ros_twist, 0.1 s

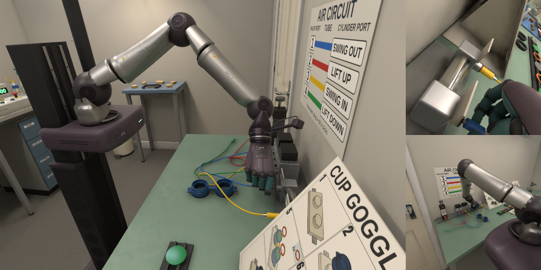R 625 -101 38, 4 0 -100, 0 -100 0, 0, tips 17 36 105, 19 57 107, 6 45 62, -10 43 56, -22 42 51. Base. Camera 585 -603 454, -23 87 -43, 97 22 -7

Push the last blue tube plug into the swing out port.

twist: {linear: {x: 0.023, y: 0.001, z: 0.000}, angular: {x: 0.00, y: 0.00, z: 0.00}}
gripper: {position: 0.000}
thumb: {thumb_x: 0.000, thumb_y: 0.000, thumb_z: 0.000}
index: {index_x: 0.000, index_y: 0.000, index_z: 0.000}
middle: {middle_x: 0.000, middle_y: 0.000, middle_z: 0.000}
ring: {ring_x: 0.000, ring_y: 0.000, ring_z: 0.000}
little: {little_x: 0.000, little_y: 0.000, little_z: 0.000}
cmd_vel: {linear: {x: -0.003, y: 0.000}, angular: {z: 0.00}}
